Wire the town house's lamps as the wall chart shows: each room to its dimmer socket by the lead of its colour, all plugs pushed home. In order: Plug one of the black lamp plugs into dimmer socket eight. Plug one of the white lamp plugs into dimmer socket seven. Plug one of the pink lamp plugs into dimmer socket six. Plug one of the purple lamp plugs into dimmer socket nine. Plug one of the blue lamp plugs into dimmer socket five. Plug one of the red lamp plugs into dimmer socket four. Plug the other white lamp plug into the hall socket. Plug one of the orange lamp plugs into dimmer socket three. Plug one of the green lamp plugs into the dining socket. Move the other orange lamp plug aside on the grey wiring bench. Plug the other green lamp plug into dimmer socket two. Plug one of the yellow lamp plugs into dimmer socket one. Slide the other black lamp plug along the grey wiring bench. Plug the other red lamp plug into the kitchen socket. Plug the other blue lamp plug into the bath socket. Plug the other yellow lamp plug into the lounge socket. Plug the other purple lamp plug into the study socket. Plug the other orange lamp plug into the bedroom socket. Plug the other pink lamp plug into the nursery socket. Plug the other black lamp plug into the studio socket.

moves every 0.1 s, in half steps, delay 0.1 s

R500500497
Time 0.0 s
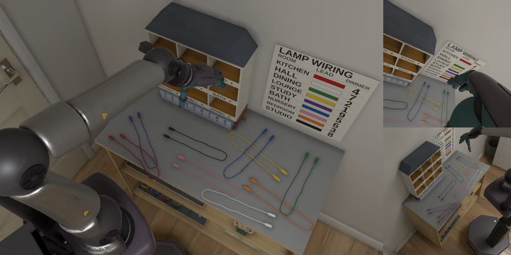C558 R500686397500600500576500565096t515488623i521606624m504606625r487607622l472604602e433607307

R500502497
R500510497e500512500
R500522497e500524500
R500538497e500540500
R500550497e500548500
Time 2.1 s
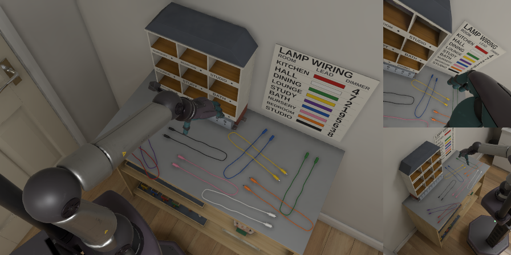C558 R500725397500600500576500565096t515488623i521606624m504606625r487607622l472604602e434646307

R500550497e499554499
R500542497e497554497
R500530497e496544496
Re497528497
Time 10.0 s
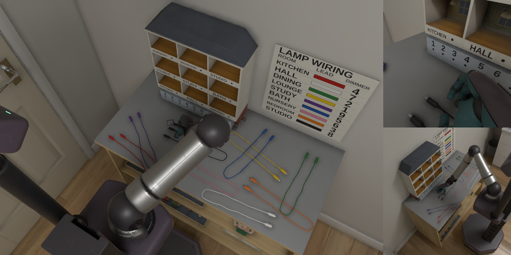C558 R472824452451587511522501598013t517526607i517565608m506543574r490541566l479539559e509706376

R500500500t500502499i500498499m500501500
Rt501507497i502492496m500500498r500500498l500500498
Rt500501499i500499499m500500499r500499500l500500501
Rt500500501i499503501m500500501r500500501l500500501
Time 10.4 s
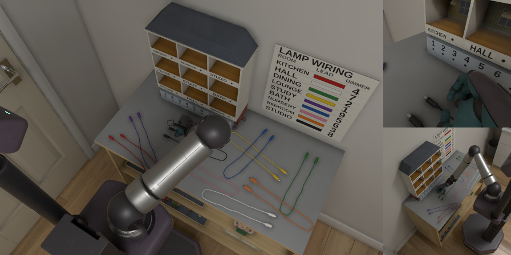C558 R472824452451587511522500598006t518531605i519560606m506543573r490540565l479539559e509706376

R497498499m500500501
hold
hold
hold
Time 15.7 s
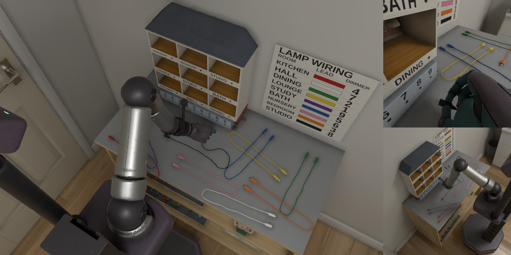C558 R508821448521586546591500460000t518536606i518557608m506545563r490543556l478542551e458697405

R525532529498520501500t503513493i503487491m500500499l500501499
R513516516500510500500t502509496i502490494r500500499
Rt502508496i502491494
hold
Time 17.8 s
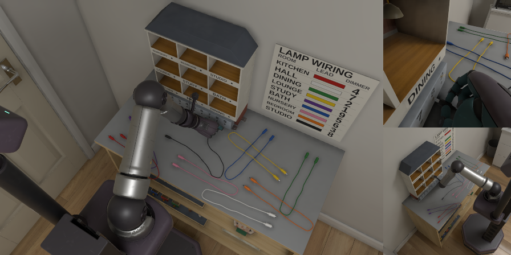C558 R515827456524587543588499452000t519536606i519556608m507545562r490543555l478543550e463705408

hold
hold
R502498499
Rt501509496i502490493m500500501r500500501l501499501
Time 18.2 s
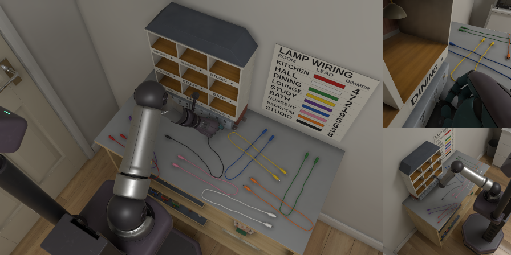C558 R515827457524587543588500452000t519536606i519556608m507545562r490543555l478543550e463705409

Rt502511495i503488492
R502496499t502514493i503486490
R502492499t503516492i504484489
R503490501t503518490i504483487
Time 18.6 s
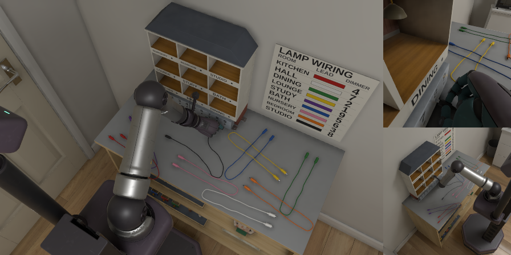C558 R515827457524587543588500452000t519536606i519556608m506545563r490543556l478542551e463705409

R505492504t503519489i505482486
R508492510
R509494511
R509494513
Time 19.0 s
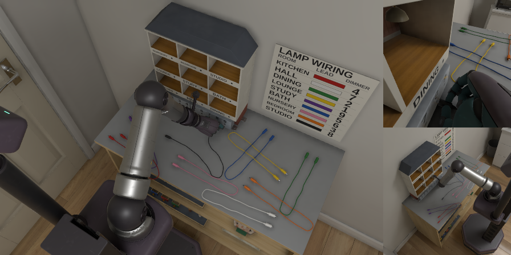C558 R516826457524587543588499452000t518536606i518557608m506545563r490543556l478542551e463705408

R510494515
R509496513
hold
R507496508503500501500
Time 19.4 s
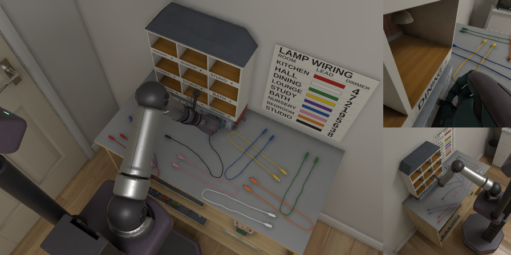C558 R516826458524587543588499452000t517536606i518557608m506545563r490543556l478542551e464705408

hold
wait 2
R503496505t502510496i502490494
R501496502t501500500i500499500
R500496500t500498500i500502500
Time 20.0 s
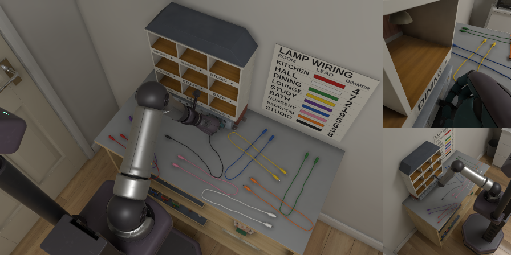C558 R516826458524587544588500452000t517536606i518557608m506545563r490543556l478542551e464705408

R500494496t500495500i499504500
R494480485t500493500i499508499m500499503r500499502l500499501
R486462471m500499507r500500504l500498504
R476446452t500498500i499503500m500498507r500499504l500499503
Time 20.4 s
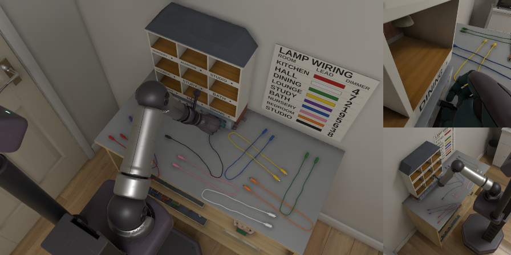C558 R516824458524587544588500452009t517530606i518563607m506544565r490542557l478541552e463702407

R471442431500504500500m500500506r500497504l501499505
R491454405500514500500m500500504r500498504e482442467
R519470382500528500500m500500503r500499505l501499504
R547486366500538500500l500500502
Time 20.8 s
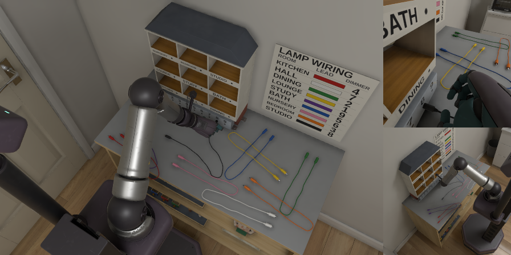C558 R512816449525586544587500450010t517529606i517565608m507544572r490540562l479539557e461694402

R564494360500544500500m500500501l500500502
R571498356500548500500
R573500355500548500500
R574500356500548500500
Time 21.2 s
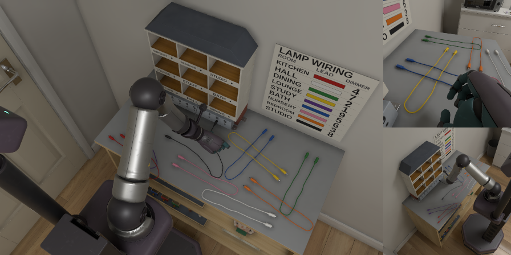C558 R522815426534586537573500431010t517529606i517565608m507543574r490540566l479539560e464689398

R574500356498548501500
R574500356498550501500e553502475
R574500356498550501500
R574500356500548500500
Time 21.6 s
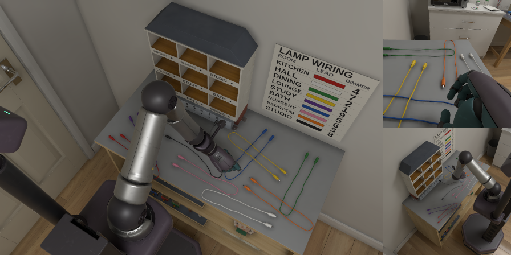C558 R534815402543587526551500414010t517529606i517565608m507543574r490540566l479539560e473689394

R574500356500548500500
R574500356500548500500
R574502361500550500500
R573512371500552500500
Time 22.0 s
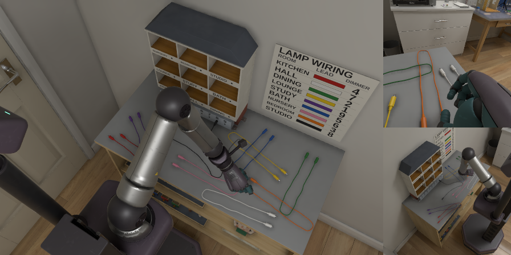C558 R549815375549587511522500402010t517529606i517565608m507543574r490540566l479539560e487690386

R566524388500554500500
R550542429500550500500
R533552468500544500500
R515542494500528500500
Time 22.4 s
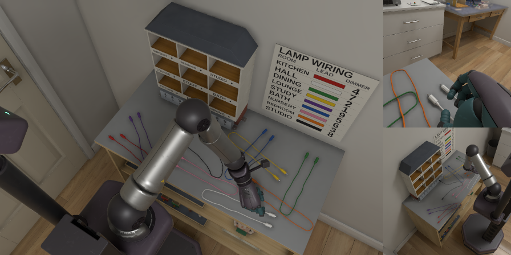C558 R559818358550587498495500400010t517529606i517565608m507543574r490540566l479539560e497695381

hold
R500506500
hold
hold
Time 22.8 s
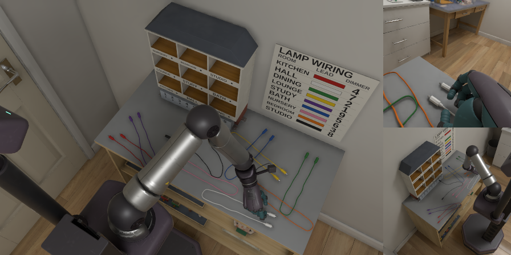C558 R561824357549587492483500402010t517529606i517565608m507543574r490540566l479539560e502701381

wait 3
R497500499
hold
hold
R517514489
R533530482
R536542478e530548501
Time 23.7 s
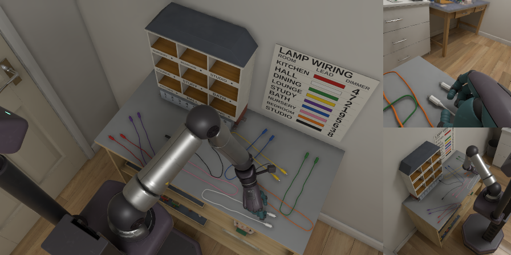C558 R562825357549587492483500401010t517529606i517565608m507543574r490540566l479539560e504703381

R526544485e523548508
R511530491
R503516496
R499504498
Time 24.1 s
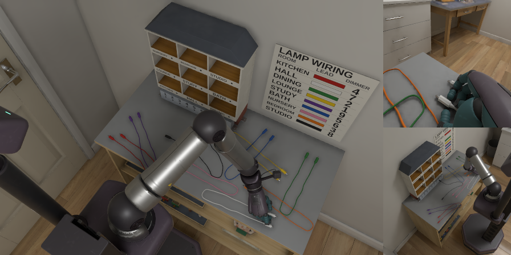C558 R566831354549587492483500402009t517529606i518564607m507543574r490540566l479539560e507708382

Rt500500501
Ri500500501
hold
Rt500500501
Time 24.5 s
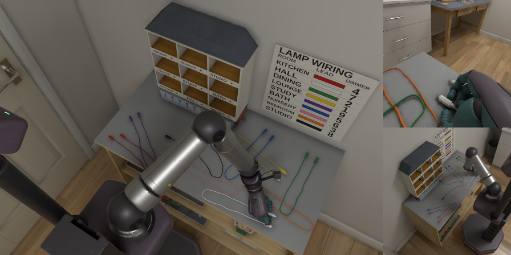C558 R566831354549587492483500401009t517529606i518564607m507543574r490540566l479539560e507708382

Rt500505500i500495500
R499502498
R499500498
Ri500496500
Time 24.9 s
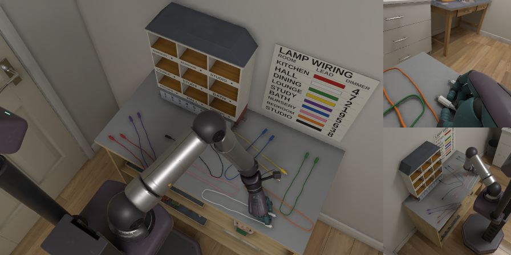C558 R566831354549587492483500401004t518533606i518560607m507543574r490540566l479539560e507708382

Ri500496500
Rt499499500i500499500
R499492498t500506497i501493497m500500499r500500499l500500499
R498478501t502514492i503486492m500500497r500500497l500500497
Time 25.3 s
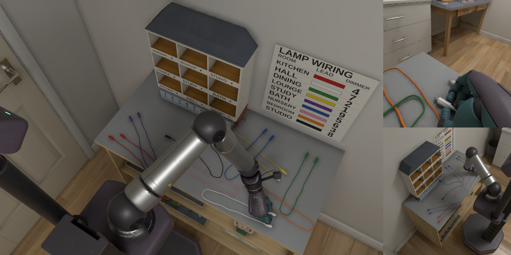C558 R566831354549587492483500402002t518533606i518558608m507543574r490540566l479539560e507708382

R500464500t502517491i503485491l501500497
R499456498t501511495i502489494m500500497r500500497
R499462498t501507497i501493496m500500497r500500497l501501498
Rm500500497l501500498
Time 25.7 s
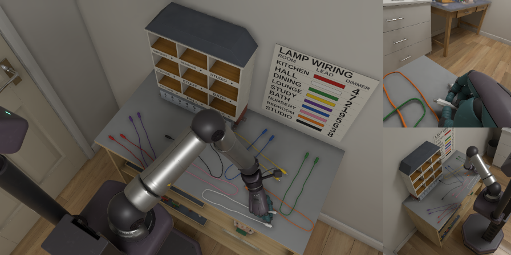C558 R566826354549587492483500401000t517536605i519557608m507543570r490540562l479539557e505703380

Rm500500497r500500497l500500498
Rm500500497l500500498
R499498498m500500497r500501497l500500498
hold
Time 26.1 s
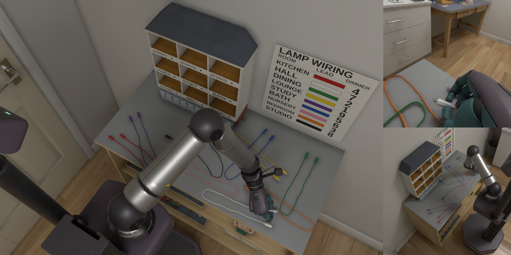C558 R566824354549587492483500402000t517536605i519557608m507543567r490540559l479540554e505702379

R497494499m500501498l500501498
R490474508497488499500
R480452522497474499500m500501498r499501499
R456454556496462500500
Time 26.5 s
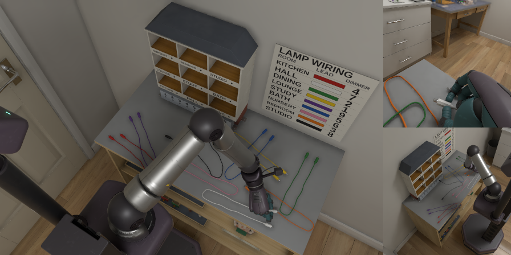C558 R566823355549587492484500401000t517536605i519557608m507544564r491541557l479540552e504701380

R431470591496458500500r499501499l500501499
R413490616493458499500e418482563
R406498627493460499500e416494567
R404500628492460498500
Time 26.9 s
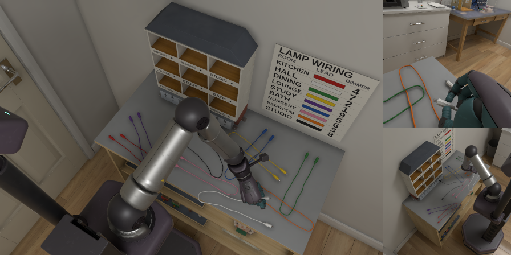C558 R557817367550587501506497400000t517535605i519557608m507545562r490542556l478541551e493694385

R403500627492460498500
R405500626492460498500
R405502626492460498500
R405502626492460498500
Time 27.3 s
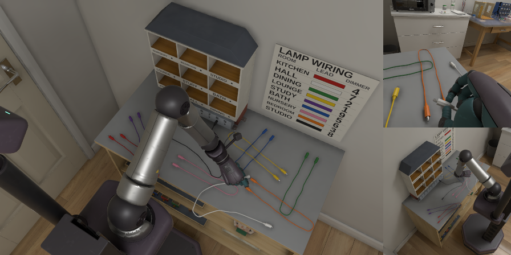C558 R541817389550586508529492405000t517535605i519557608m507545562r490542556l478542551e479694395

R406502627494460497500
R405502626493460495500e426516539
R405502626493460495500e426518536
R405502626493460495500e429520532
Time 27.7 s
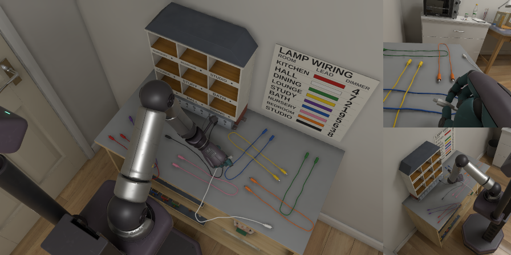C558 R525818411549586516550487414000t517535605i519557608m507545562r490542556l478542551e467696402

R408500626495460496500e434522530
R409504625495460496500
R417506623495460496500
R440518615497462495500
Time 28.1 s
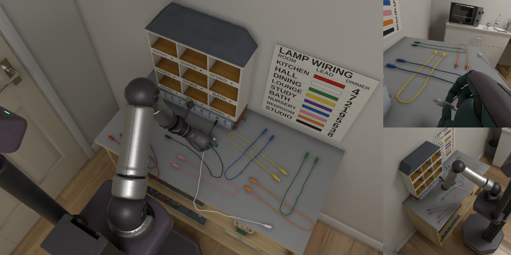C558 R509818433547585523568482429000t517535605i519557608m507545562r490542556l478542551e456699407

R469530606498464496500t501508496i502492495r500501500
R499540585501470497500
R515540565499478498500t501510495i502490494
R516528537502486499500t502512493i502488492
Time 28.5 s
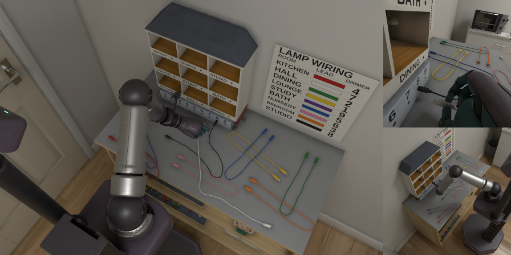C558 R502822452543585531581479445000t517536605i519557608m507545562r490543556l478542551e451707412

R511514517t502514492i503486491
Rt502512494i503488493
Rt501507496i502492495r500501499
Rt501507497
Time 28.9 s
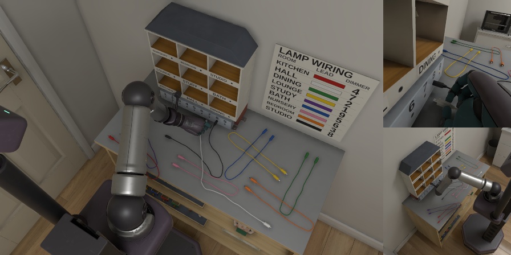C558 R504826457541585533584479449000t517536605i518557608m507545562r490543556l478542551e452711413

hold
hold
hold
hold
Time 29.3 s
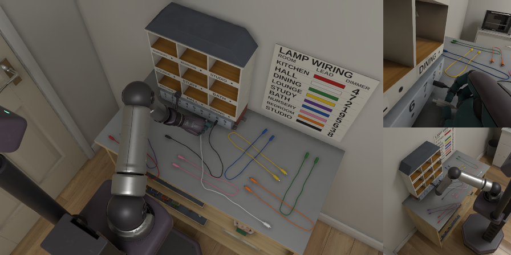C558 R504826457541585534584479450000t517535606i519557608m507545562r490543556l478542551e452711413

R503498496
hold
hold
R506498503500506500500
R511498512500510500500
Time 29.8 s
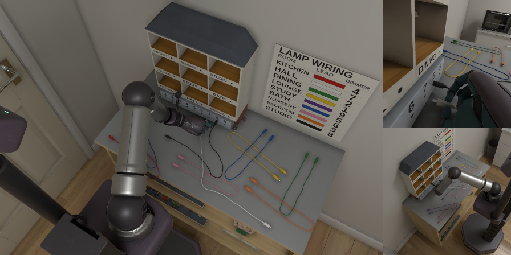C558 R504826457541585534584479449000t517535606i520557608m507545562r490543556l478542551e452711413

R513500516500510500500
R512500514500508500500
R510500510
R509498509
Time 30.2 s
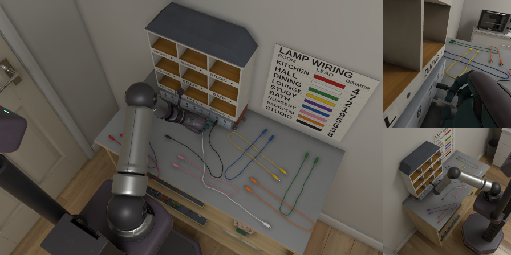C558 R506826460543585531581479445000t517535606i520557608m507545562r490543556l478542551e453713414

hold
hold
hold
R500498496
